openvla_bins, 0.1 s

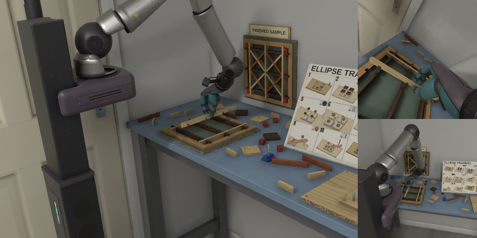R 121 -22 1629, 5 92 39, -59 -29 76, 3, tips 15 37 124, 24 55 125, 6 56 125, -10 42 56, -22 42 51. Base. Camera 1508, -8 -93 -35

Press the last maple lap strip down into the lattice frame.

129 131 128 128 128 128 0 128 128 128 128 128 128 128 128 128 128 128 128 128 128 128 128 128 128
